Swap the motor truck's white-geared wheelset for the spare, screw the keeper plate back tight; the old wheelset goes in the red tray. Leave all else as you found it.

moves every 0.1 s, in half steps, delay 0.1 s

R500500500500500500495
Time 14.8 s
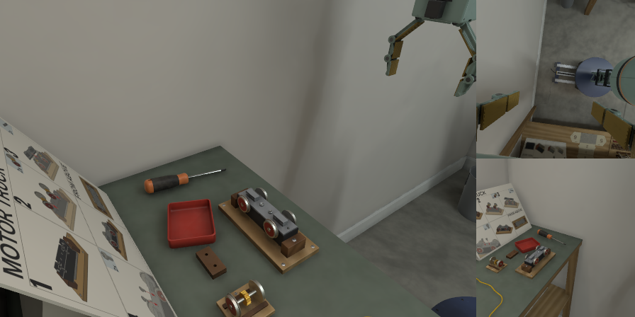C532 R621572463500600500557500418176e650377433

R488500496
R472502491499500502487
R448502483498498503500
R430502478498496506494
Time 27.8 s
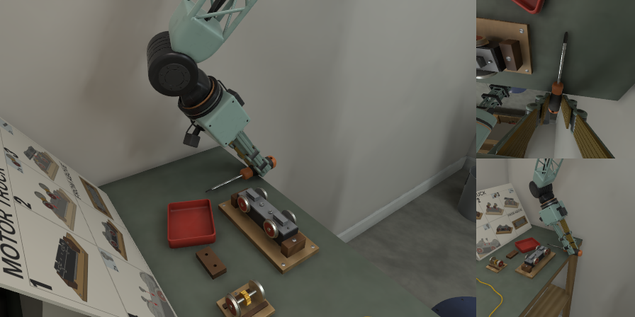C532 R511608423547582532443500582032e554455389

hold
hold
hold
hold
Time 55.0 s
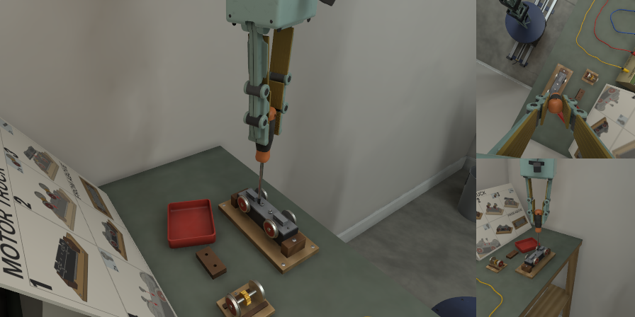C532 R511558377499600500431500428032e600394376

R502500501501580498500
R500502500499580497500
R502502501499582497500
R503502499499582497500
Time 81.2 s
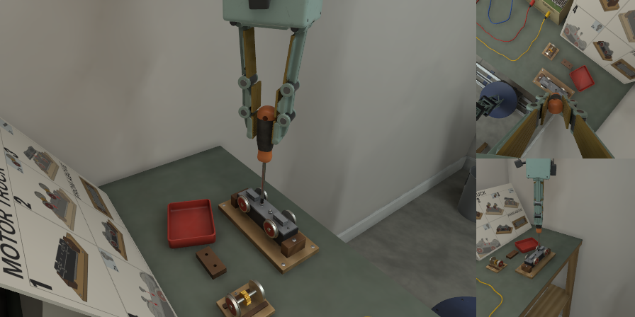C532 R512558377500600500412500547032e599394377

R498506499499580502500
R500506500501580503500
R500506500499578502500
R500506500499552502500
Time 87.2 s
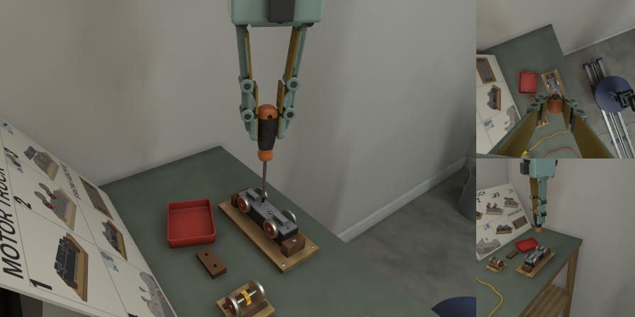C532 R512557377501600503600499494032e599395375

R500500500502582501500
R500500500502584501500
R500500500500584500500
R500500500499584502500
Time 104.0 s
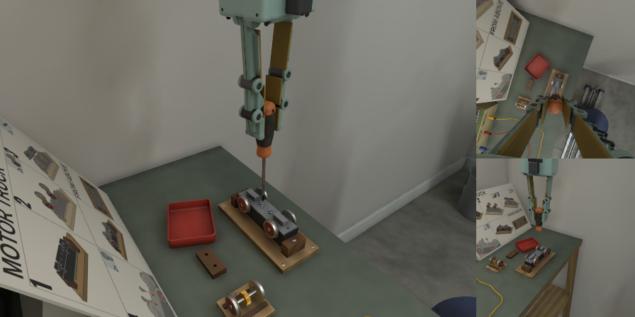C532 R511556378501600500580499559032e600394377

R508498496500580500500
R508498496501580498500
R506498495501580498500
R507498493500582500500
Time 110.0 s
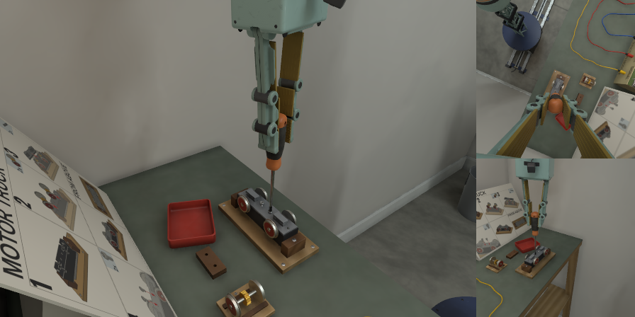C532 R515559372503600498443500418032e600394374

R498506499500414500500
R498506499497414501500
R500506500497414501500
R500506500497414501500
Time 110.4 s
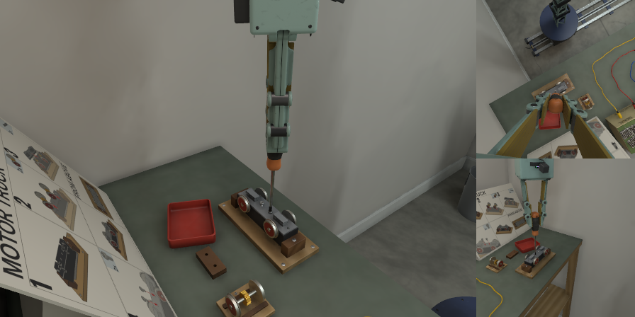C532 R516559372504600501503500400032e599395373

R499506497500414500500
R499506497497414501500
R499506497497414501500
R500506500498414499500
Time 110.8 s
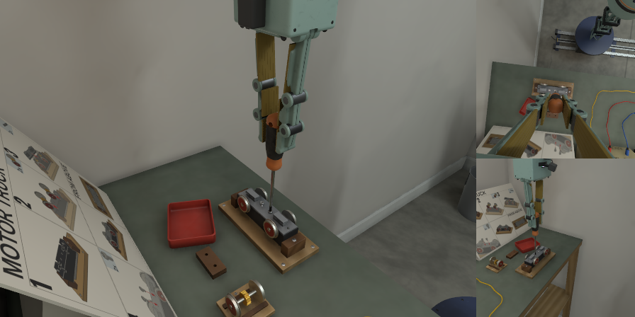C532 R516559372503600503562501422032e600394372

R501506498498414499500
R501506498498416499500
R501506498498416499500
R501506498498416499500
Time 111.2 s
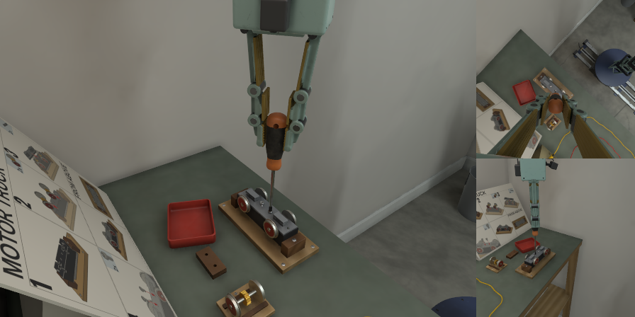C532 R516559372500600504598500481032e601393372

R499506497498418499500
R499506497499418497500
R501506498501418498500
R501506498500418500500
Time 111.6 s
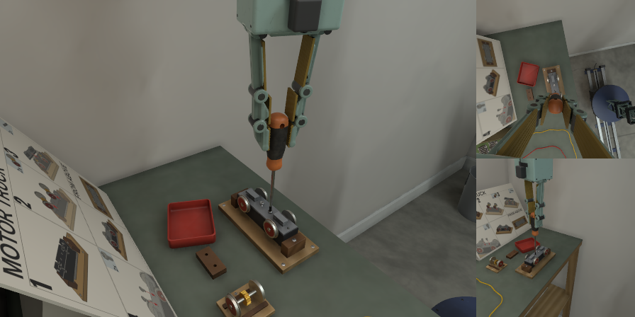C532 R515559372499600504594500534032e601393372

R500506500498420499500
R498506499499420497500
R498506499500420500500
R503506499499422502500
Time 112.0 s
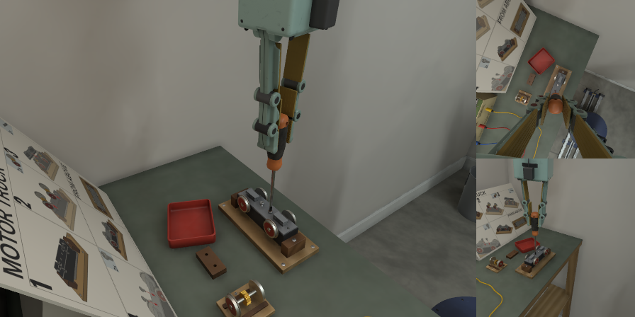C532 R515559372498600503559499581032e602392372

R500506500500444500500
R498506499500476500500
R498506499500494500500
hold
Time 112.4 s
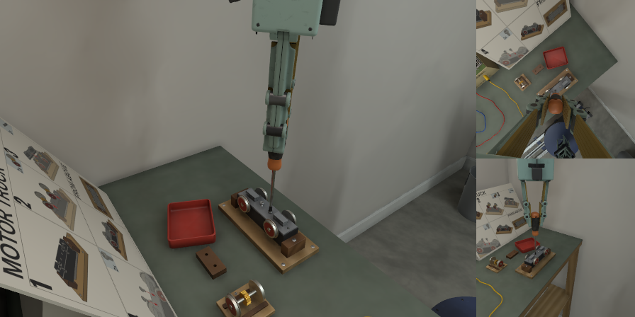C532 R515559372497600502523499597032e602392373

hold
R498502499
R500498500502506501500
R498496499500534500500
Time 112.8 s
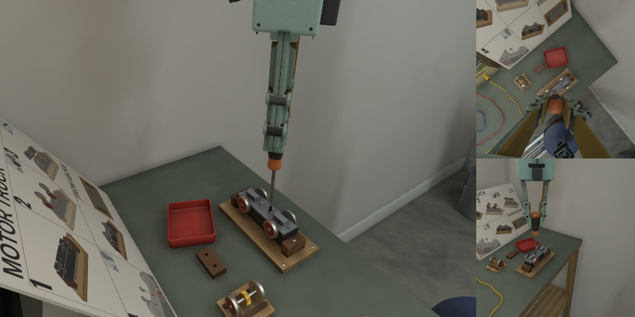C532 R516559372497600502522499597032e603392373

R498496499500562500500
R500498500500576500500
R500500500500578500500
R500500500500578500500
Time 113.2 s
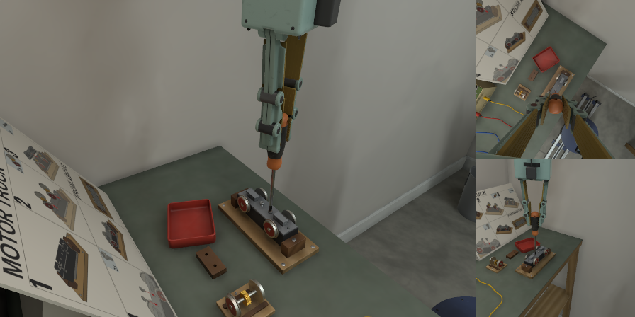C532 R515558372497600503558499582032e602392372

R500500500500580500500
R501500498500580500500
R500500500500580500500
R500500500500582500500
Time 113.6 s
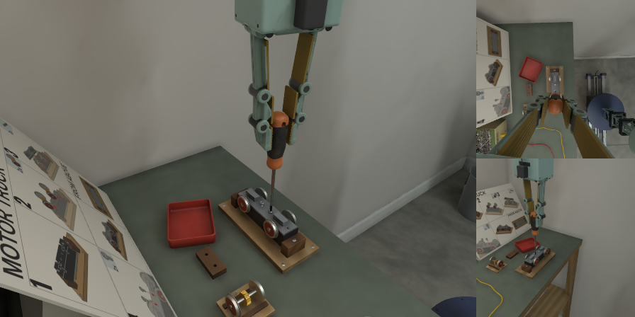C532 R515558372499600504594499535032e602393372

R500500500500584500500
R500500500498584499500
R500500500497584501500
R501502498499584502500
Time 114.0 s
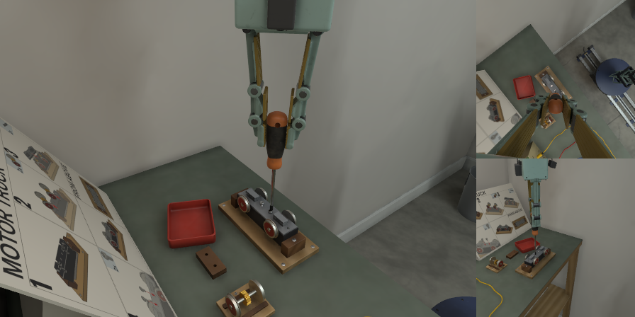C532 R515558372502600503597499474032e600394372

R501502498500584500500
R501500498498584499500
R500500500497586498500
R503500499497588501500
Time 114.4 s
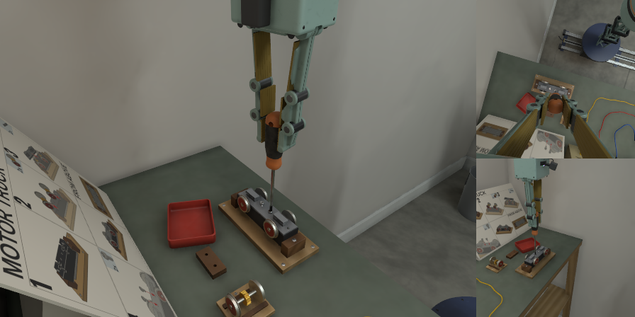C532 R515558372503600503562500422032e600394372

R500502500497588501500
R500502500497586501500
R500502500496584499500
R501502498498584499500
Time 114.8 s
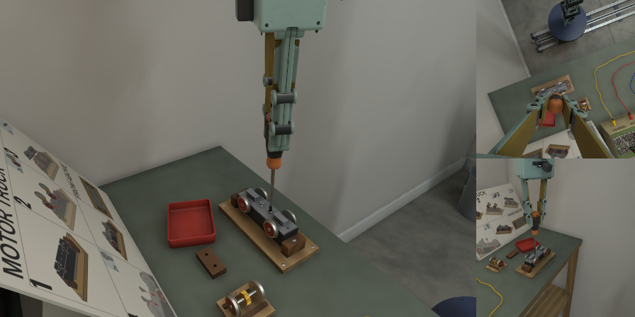C532 R515558372502600500502500400032e600394373

R501502498498584499500
R501502498498584499500
R500502500497584501500
R500500500497584501500
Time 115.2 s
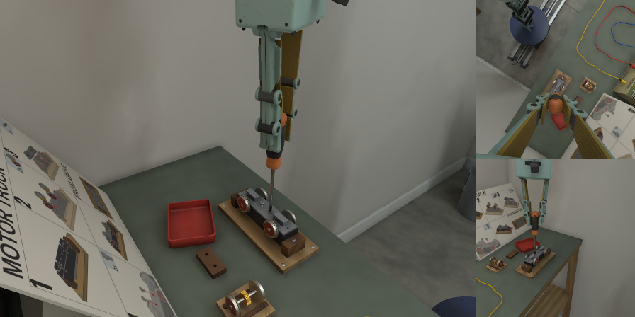C532 R516558372502600499442500418032e601393374

R498500499497584501500
R498500499497582501500
R498500499497582501500
R500500500499580502500
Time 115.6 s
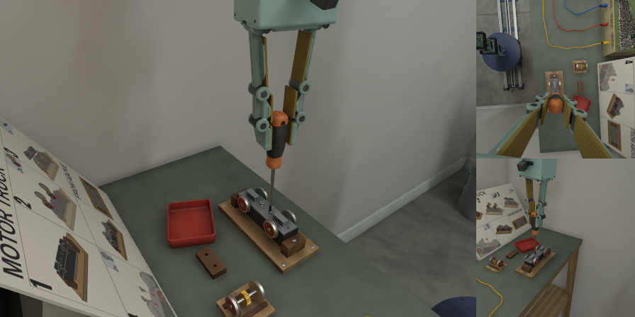C532 R516558372500600497405499468032e601393375

R500502500499578502500
R500500500499578502500
R498502499499566502500
R498506499500536500500
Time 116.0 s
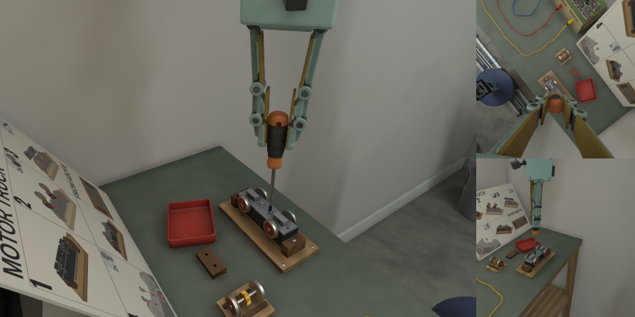C532 R516558372498600498404499527032e602392375

R498510499500498500500
R498508499499458502500
R500506500499432502500
R500506500499420502500
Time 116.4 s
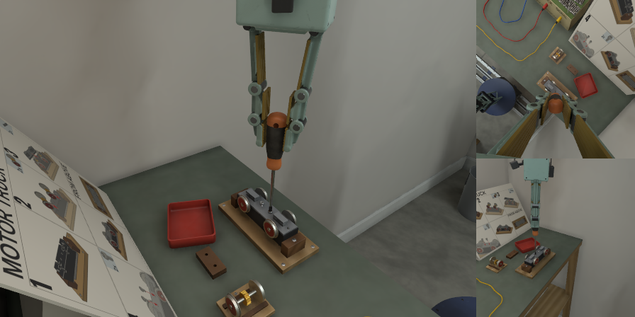C532 R515559372499600498403499523032e602393375

R500506500499418502500
R500506500499418502500
R500506500499416502500
R498506499500414500500
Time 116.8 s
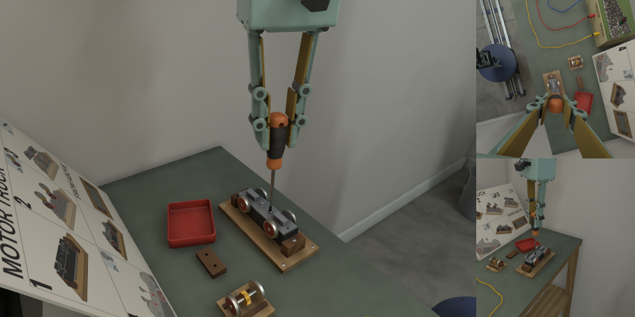C532 R516559372500600497407499464032e601393375

R498506499501414503500
R500506500501414503500
R500506500499414504500
R498506499499412502500
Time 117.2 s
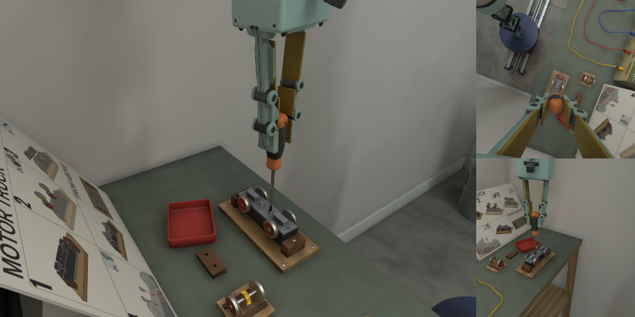C532 R516559372502600498439500421032e600394374

R498506499499414502500
R498506499498414503500
R500506500498414503500
R498506499496412502500
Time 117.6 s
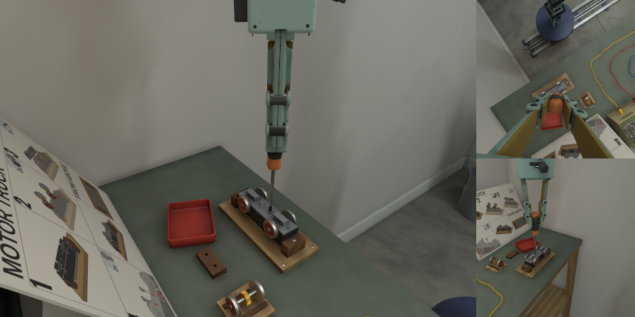C532 R516559372503600500505500400032e600394373

R499506497497414501500
R499506497497414501500
R499506497497414501500
R501506498496414499500
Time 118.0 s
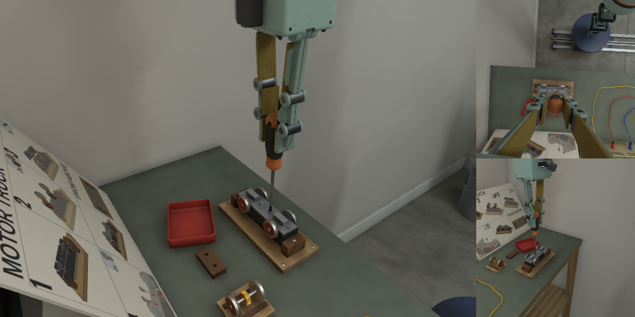C532 R515559372503600502557500418032e600394372

R501506498496414499500
R503506499496412499500
R501506498498412499500
R501506498498414499500
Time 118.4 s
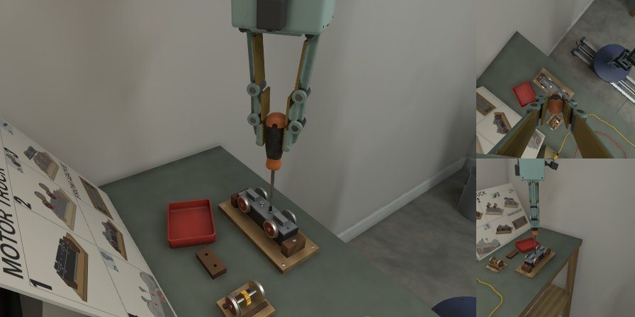C532 R515559372501600503595500467032e600394372

R500506500499416497500
R502506501498416499500
R502506501498416499500
R500506500499416497500
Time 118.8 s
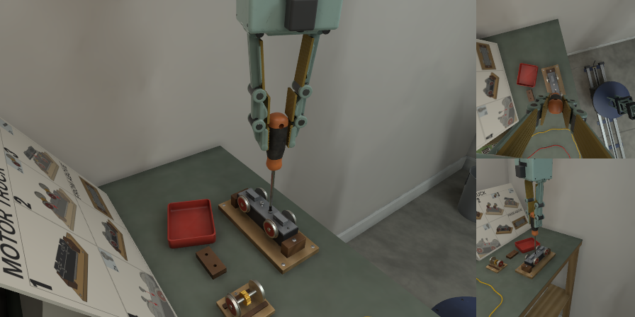C532 R515559372499600503596500529032e601393372

R498506499501416498500
R500506500501418498500
R503506499500418500500
R500506500500418500500
